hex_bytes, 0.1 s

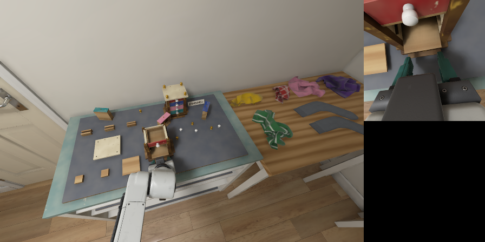R -92 624 238, -16 78 61, 97 0 26, 56. Base. Camera 680, 0 80 60, 100 0 0

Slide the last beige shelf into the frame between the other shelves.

814803814800800800669800800800
